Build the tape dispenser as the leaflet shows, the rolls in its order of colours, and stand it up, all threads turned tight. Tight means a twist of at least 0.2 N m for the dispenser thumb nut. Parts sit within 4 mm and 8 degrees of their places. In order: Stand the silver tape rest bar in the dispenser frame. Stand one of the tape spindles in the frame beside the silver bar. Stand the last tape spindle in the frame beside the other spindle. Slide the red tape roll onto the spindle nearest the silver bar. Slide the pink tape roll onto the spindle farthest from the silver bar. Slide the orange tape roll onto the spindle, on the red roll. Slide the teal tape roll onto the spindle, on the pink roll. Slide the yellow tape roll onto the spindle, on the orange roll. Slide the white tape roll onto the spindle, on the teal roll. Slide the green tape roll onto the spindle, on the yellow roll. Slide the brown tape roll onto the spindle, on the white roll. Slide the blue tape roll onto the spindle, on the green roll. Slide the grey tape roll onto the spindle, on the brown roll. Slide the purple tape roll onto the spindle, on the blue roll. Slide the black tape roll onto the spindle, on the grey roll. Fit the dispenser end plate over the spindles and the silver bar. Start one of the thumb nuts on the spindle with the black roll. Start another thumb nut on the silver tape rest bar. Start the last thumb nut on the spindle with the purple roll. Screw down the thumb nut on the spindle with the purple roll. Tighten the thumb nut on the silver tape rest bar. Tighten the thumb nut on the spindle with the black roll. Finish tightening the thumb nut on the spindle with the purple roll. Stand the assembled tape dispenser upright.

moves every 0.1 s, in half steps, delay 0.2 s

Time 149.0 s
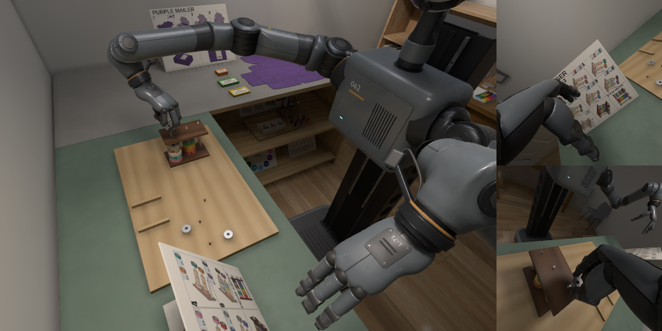C545 R443620415500600500587501451018t516528624i525563625m506562624r486543556e498568461 L539594290499600500589501545096t517513622i529394623m506393625r482393621e635598290

R503516501503498501500
R503518501
R502516499500500500500
R500514500t503513497
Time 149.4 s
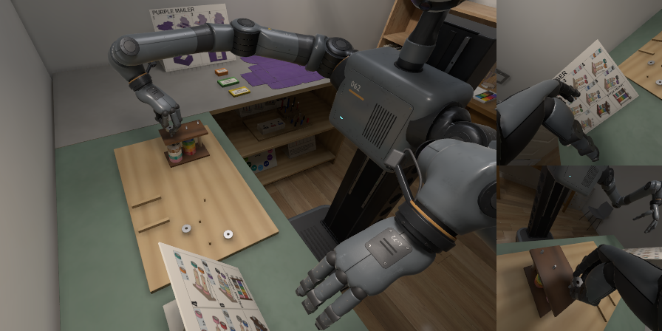C545 R443622415499600502588501452018t516528624i525563625m506562624r486543556e498569461 L539593290499600500589501545096t517513622i529394623m506393625r482393621e635598290

R500512500
R500510500
R502508499
R502506499
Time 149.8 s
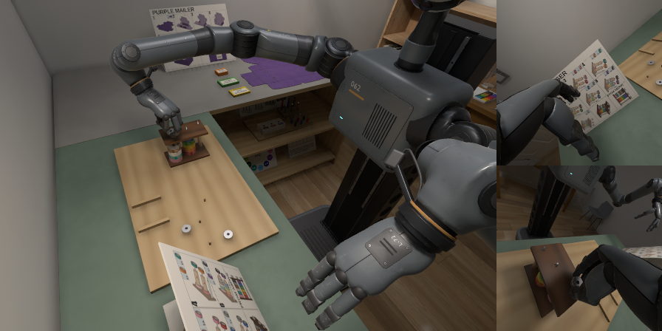C545 R443626415499600501588501452018t517528624i525563625m506562624r486543556e498570461 L539593290499600500589501545096t517513622i529394623m506393625r482393621e635598290

R500504500
R500504500
hold
hold
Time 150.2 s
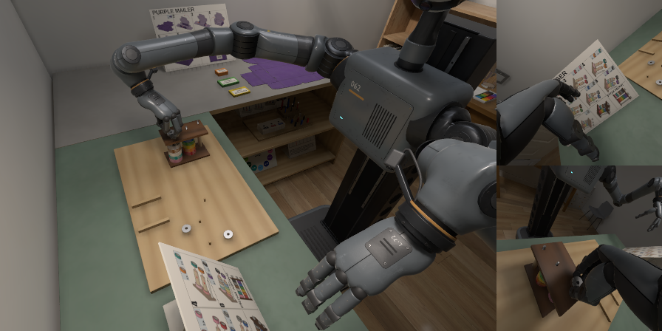C545 R443627415499600501588501452018t517528624i525563625m506562624r486543556e498571461 L539593290499600500589501545096t517513622i529394623m506393625r482393621e635598290

R500502500500520500500
R500502500500542500500
R500502500500564500500e514482573
R500502500500582500500
R500502500500596500500
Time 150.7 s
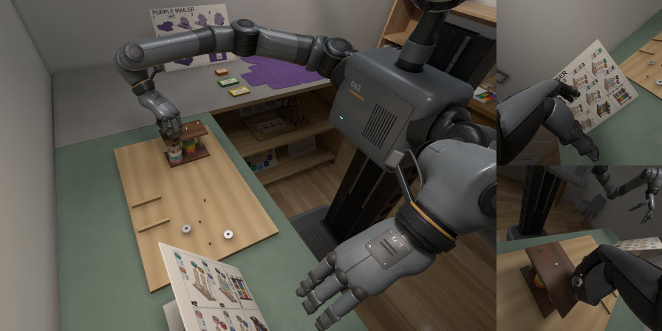C545 R443627415499600502579501439018t517528624i525562625m506562624r486543556e498570467 L539594290499600500589501545096t517513622i529394623m506393625r482393621e635598290

R500502500498598501500t501513496e542466593
R500502500498592501500
R500502500498584501500
R498502501498574501500
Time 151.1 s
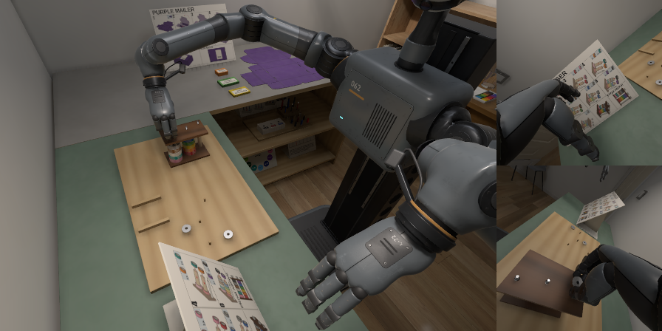C545 R443627414500600502523502403018t517528624i525562625m506562624r486543556e505564486 L539593290499600500589501545096t517513622i529394623m506393625r482393621e635598290

R498502501498566501500
R498502501498560501500e521478521
R498502501500558500500
R498502501500558500500
